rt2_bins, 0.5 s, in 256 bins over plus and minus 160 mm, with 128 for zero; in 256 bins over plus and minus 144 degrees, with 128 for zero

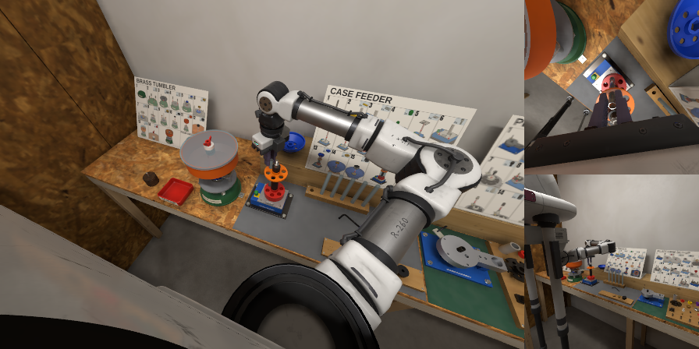R 671 172 205, 0 1 -100, 87 -49 0, 14. Base. Camera 241 29 669, 60 24 -77, 37 -93 0

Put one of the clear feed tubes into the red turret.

0 128 128 123 128 128 128 188 128 128 128
